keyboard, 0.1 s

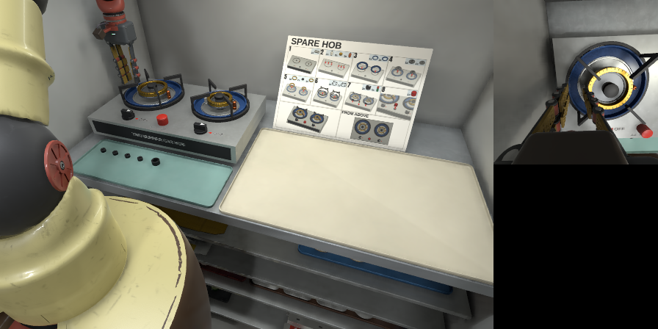R -411 435 973, -1 100 -1, 95 0 -32, 30. Base. Camera 1381, -1 66 75, 100 1 0

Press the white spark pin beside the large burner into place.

> a1 f2 s1
